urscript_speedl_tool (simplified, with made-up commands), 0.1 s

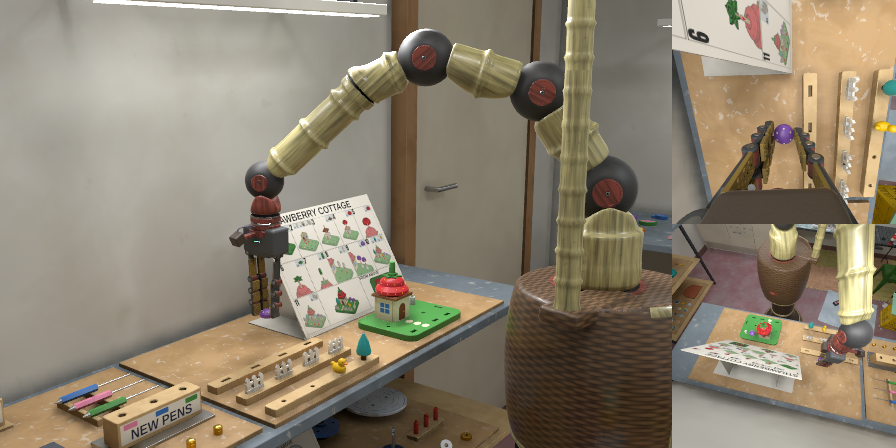R -155 528 1580, -1 100 0, 78 1 -63, 31. Base. Camera 645, 0 21 98, 100 1 0

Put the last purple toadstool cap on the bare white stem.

speedl(in_tool([0.226, 0.043, -0.054, 0.00, 0.00, 0.00]), a=5)
rq_move(204)
set_base([0.000, 0.000, 0.00])
